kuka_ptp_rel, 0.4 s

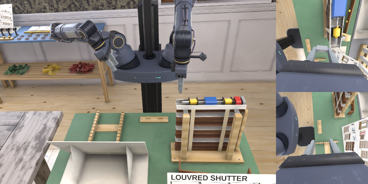R joints 60 51 104 106 136 -84 -40, 391 -158 404, 0 47 -88, 100 0 0, 50. L joints -32 37 -33 75 -1 74 87, 533 166 377, -1 0 -100, 99 -14 -1, 40. Torso joints 585. Base. Camera 1456 75 1019, -80 -9 -59, -7 100 -7

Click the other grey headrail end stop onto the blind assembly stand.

R: PTP_REL {A1 0.12, A2 -0.04, A3 0.14, A4 0.12, A5 0.05, A6 0.02, A7 0.04}
L: PTP_REL {A1 3.74, A2 8.74, A3 0.30, A4 -13.89, A5 3.58, A6 4.93, A7 5.21}
L: GRIP(0.5)
